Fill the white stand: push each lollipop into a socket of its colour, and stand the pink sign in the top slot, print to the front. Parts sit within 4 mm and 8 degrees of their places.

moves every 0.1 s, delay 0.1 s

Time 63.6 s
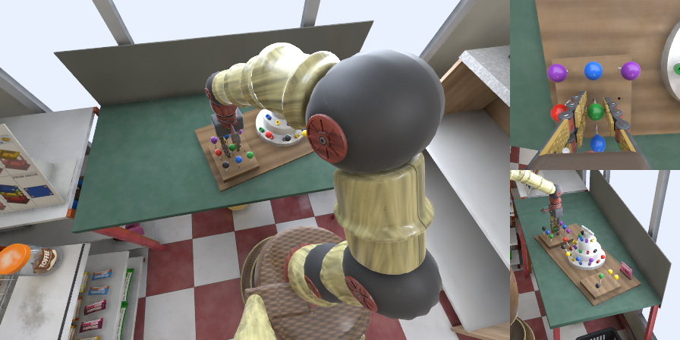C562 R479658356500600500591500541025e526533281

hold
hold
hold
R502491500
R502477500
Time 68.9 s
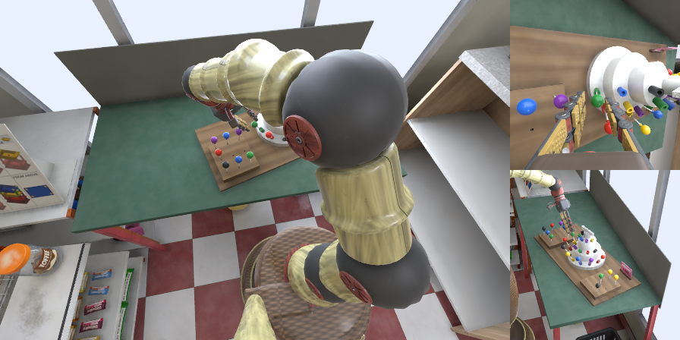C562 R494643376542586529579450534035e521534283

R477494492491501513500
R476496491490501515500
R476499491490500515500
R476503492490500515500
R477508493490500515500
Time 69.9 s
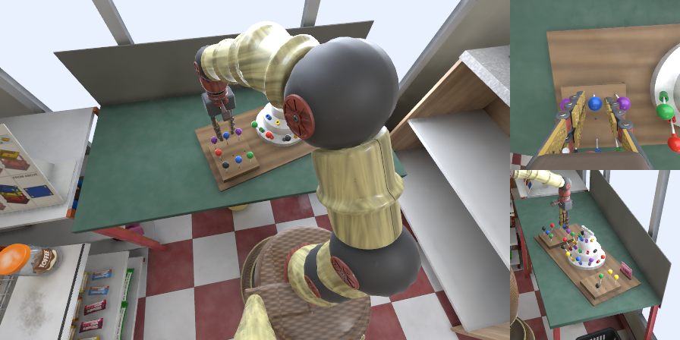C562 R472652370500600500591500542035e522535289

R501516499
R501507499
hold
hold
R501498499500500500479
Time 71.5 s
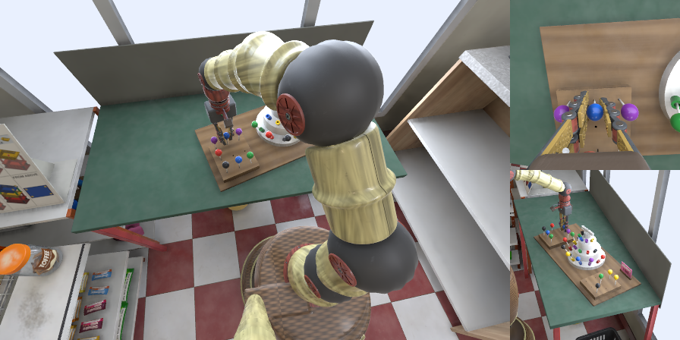C562 R472659370500600500591500542022e521537292

R502470501501500499500
R504456501504500495500
R507450501507500491500
R512448501510500487500
R519450502511499485500
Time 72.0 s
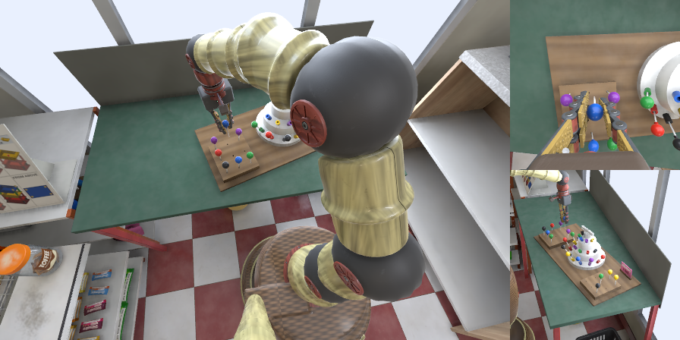C562 R474639370509599507590489541021e523533285

R530459507511499485500
R539471511510500485500
R544488516510500485500
R544501518511499485500
R537510516509499487500
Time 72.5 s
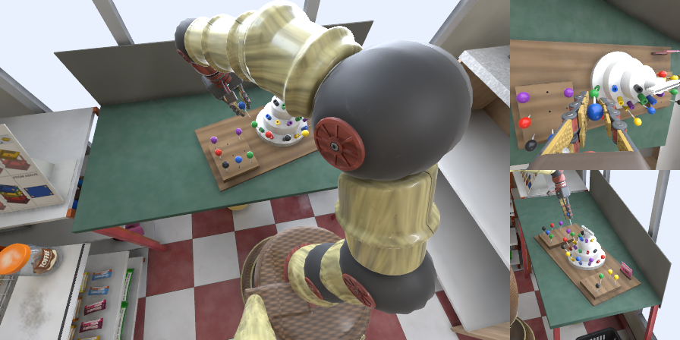C562 R492625377534590526583458537021e526529277

R528513513507500490500
R518512508505500494500
R511509504503499497500
R506503501
hold
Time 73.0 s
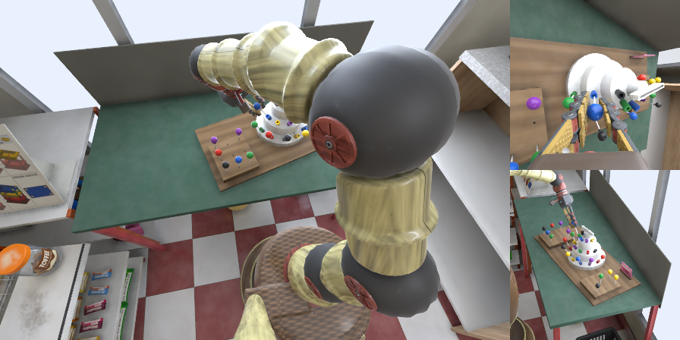C562 R504631382545582534576444534021e527531278

R501499499
hold
hold
hold
R503502501499501500500
R505507502
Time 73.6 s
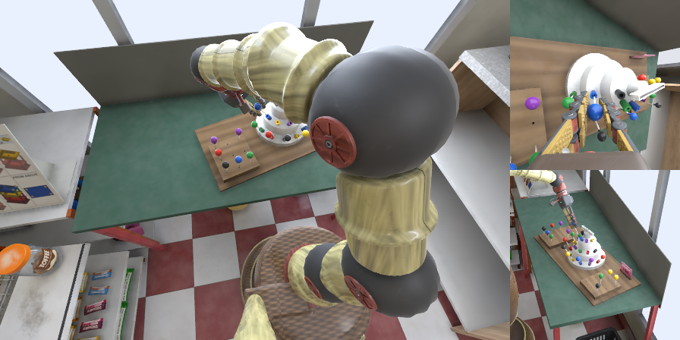C562 R504631382545582535576444534021e526531279

R506510503499501501500
R507509503
R507507502
R506507501
R506507502
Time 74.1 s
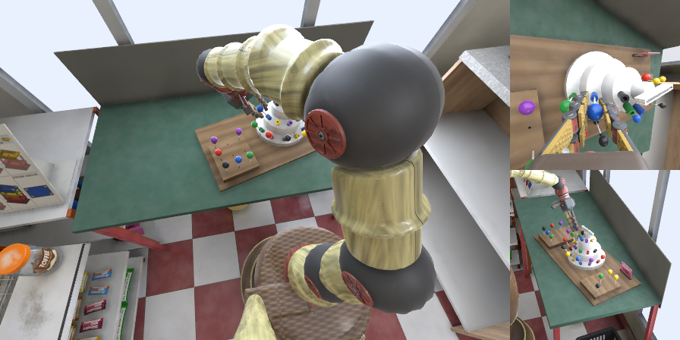C562 R506636384545583533577445533021e526532281

R505506502
R505505501
R505505501
hold
hold
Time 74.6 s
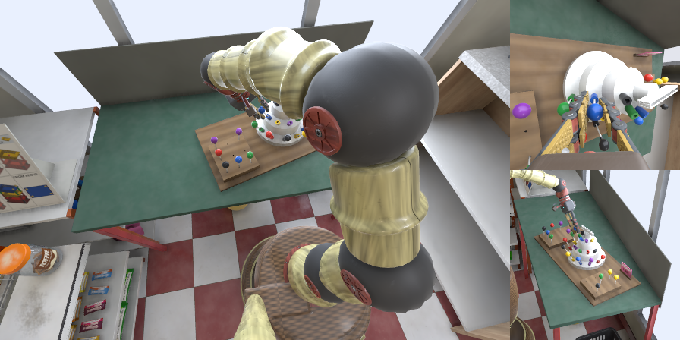C562 R507639385545583533577446533021e526532283

R502500499
R501498499
R500497499
hold
hold
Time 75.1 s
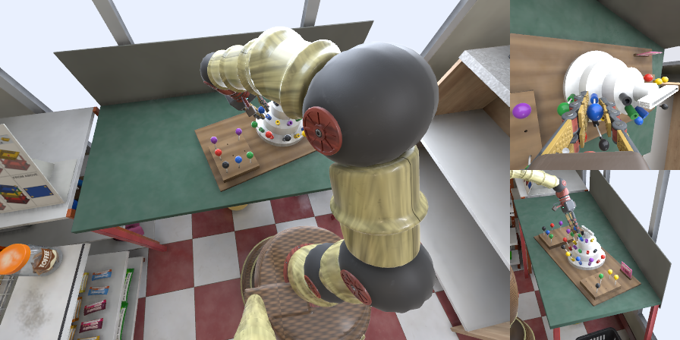C562 R507638384545583532577446534021e526532282

R501497498500499500512
hold
hold
hold
hold
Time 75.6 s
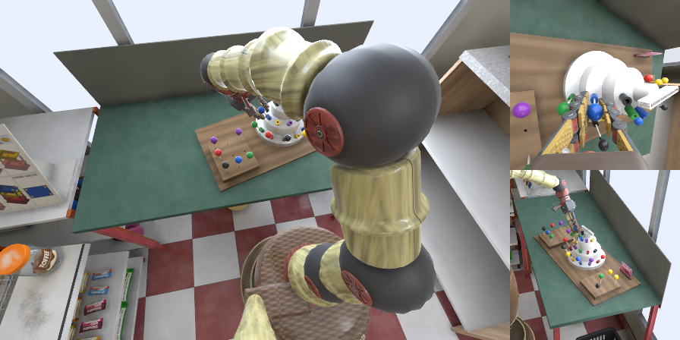C562 R507638384545583533577446534021e526532282

hold
hold
R501499500
R497491497
R490476492
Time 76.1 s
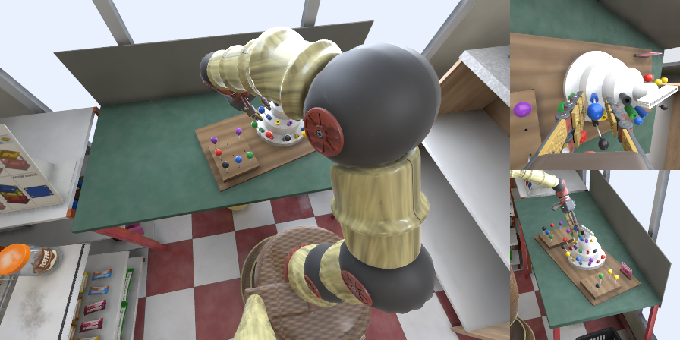C562 R507638384545583533577446534035e526532282

R483470488499501502500
R478477487495501506500
R478492488491501510500
R478504490490501512500
R479514491489501513500
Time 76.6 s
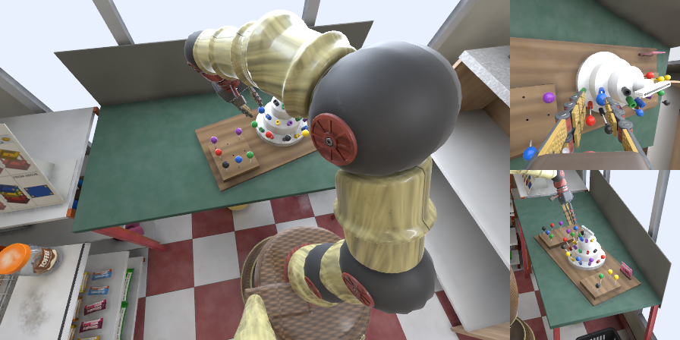C562 R497628379538589527581454537035e526530279

R480519492488501514500
R483522493488501515500
R487524494489501515500
R490526496489501514500
R492529496489501513500
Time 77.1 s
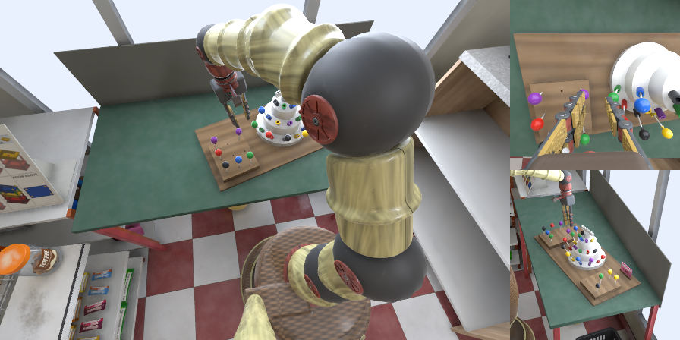C562 R487639375514599506590484541035e526532285

R495531498492501510500
R499530499497500505500
R501525498
R501518498
R501511499
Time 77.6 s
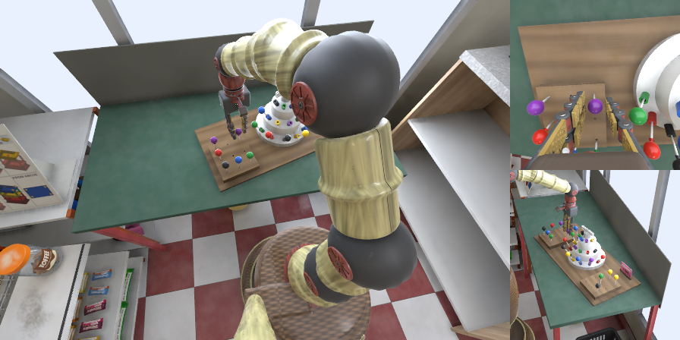C562 R484655374501600495591501541035e524537294

hold
hold
hold
hold
R501499499500500500478
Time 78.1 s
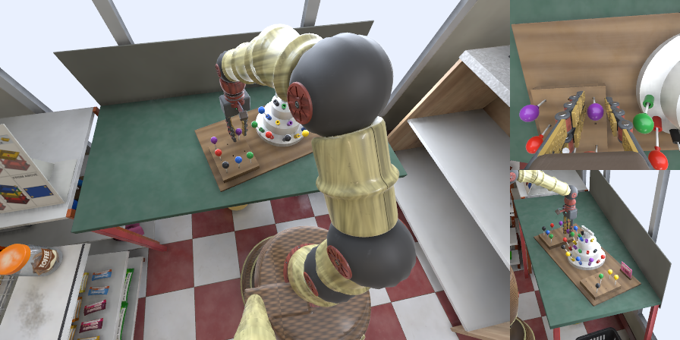C562 R484658374501600495591501541035e524537295

hold
hold
hold
hold
hold
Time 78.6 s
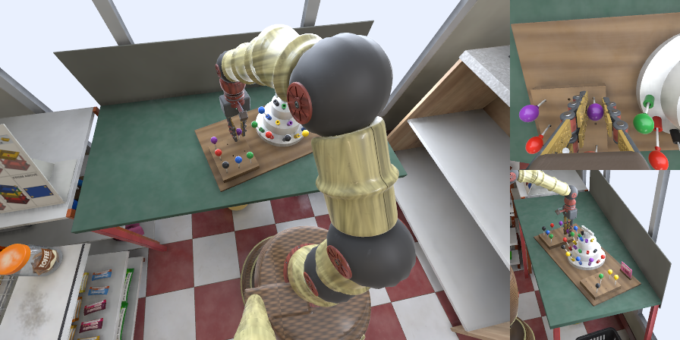C562 R484659374501600495591501541024e524537295

hold
hold
hold
hold
R502490500
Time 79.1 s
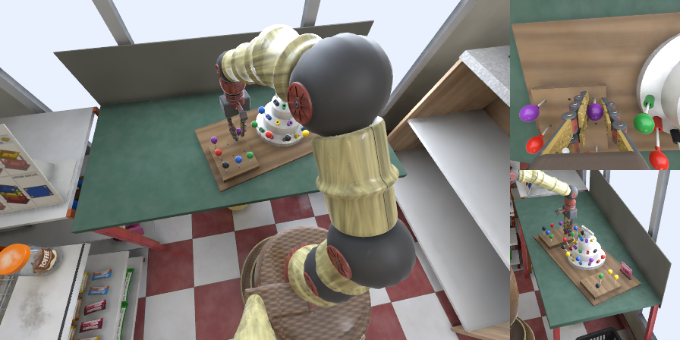C562 R484659374501600495591502541022e524537295

R503477500
R505463500502500501500
R508455498506501501500
R513451495509501501500
R519453492511500501500
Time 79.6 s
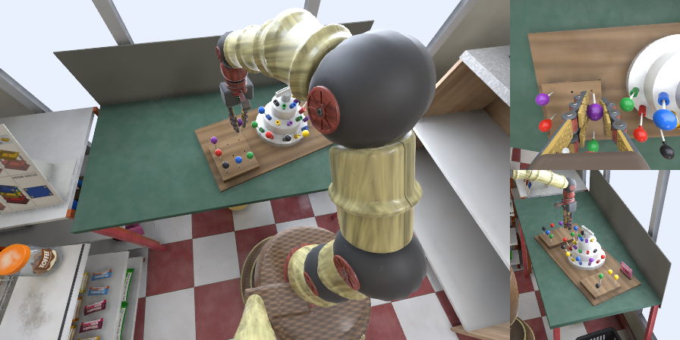C562 R486642374499600501591500541021e528533287

R527458490512501501500
R535464489512501501500
R541472488512501502500
R546481489512501502500
R549490491512501501500
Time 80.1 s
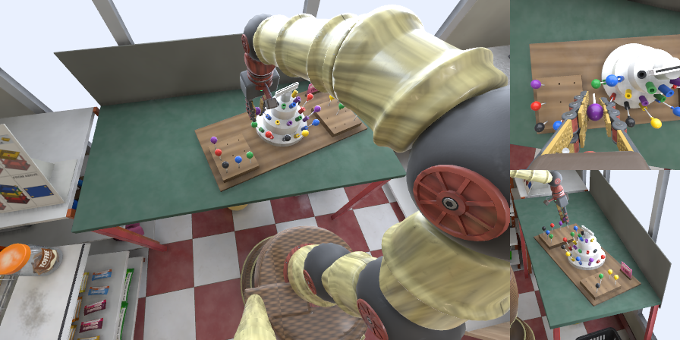C562 R504624369496597524592495539021e541525261

R550497493512501501500
R548505496512501501500
R545510499511501500500
R538514502509501500500
R529515504507501500500
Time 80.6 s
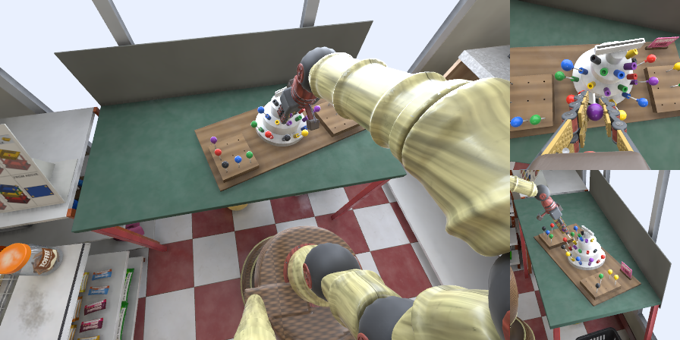C562 R528626367493589544593489536021e547526241

R520513505505501500500
R511509504
R505505502501500500500
R502502501
hold
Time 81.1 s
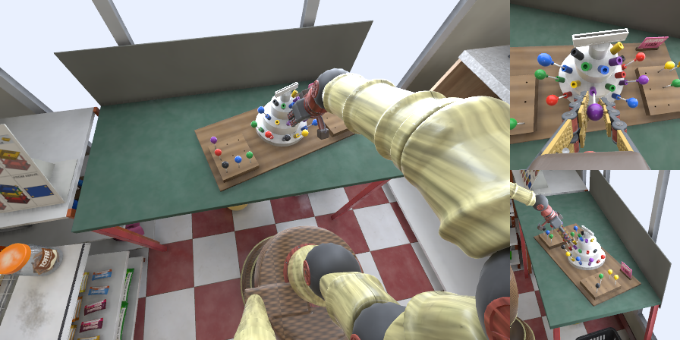C562 R536631369493586550593487535021e546527240

hold
hold
R500502501499499501500
R500506503
R500509506499499501500
R499510506
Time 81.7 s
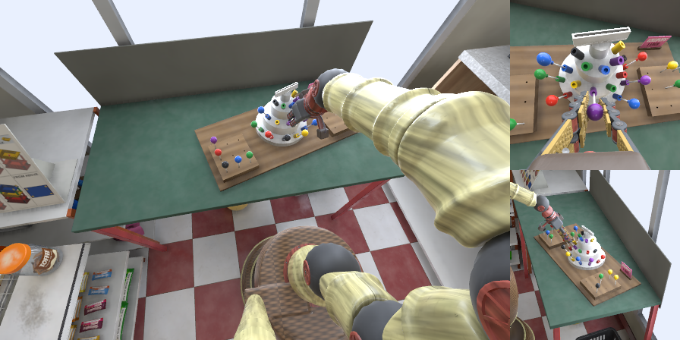C562 R536633370492587549593488535021e545527242

R499509504
R499507503
R500506503
R500505503
R500505503
